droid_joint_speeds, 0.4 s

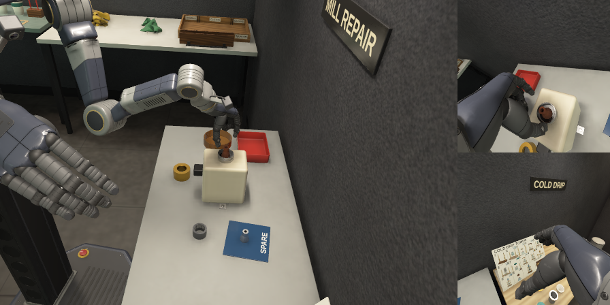R joints 84 61 -41 131 53 -92 65, 426 -358 502, 57 25 -78, 69 -67 28, 96, tips 15 -12 123, 21 106 124, 4 106 125, -13 107 122, -28 104 102. L joints -37 31 28 90 -45 -92 56, 541 169 228, 10 -7 -99, -56 -83 0, 40, tips 15 -9 124, 15 -84 125, 6 -43 74, -10 -40 66, -21 -39 59. Torso joints 702. Base. Camera 632 -660 800, -8 80 -60, 99 15 7

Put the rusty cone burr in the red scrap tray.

[0.00, 0.00, 0.00, 0.00, 0.00, 0.00, 0.00, 0.00, 0.000, 0.000, 0.000, 0.000, 0.000, 0.000, 0.000, 0.000, 0.000, 0.000, 0.000, 0.000, 0.000, 0.000, 0.000, -0.02, -0.11, 0.02, -0.08, 0.04, 0.13, 0.12, 0.71, 0.000, -0.012, 0.000, 0.000, 0.020, 0.000, 0.000, 0.000, 0.000, 0.000, 0.000, 0.000, 0.000, 0.000, 0.000, 0.000, 0.000, 0.000, 0.000]
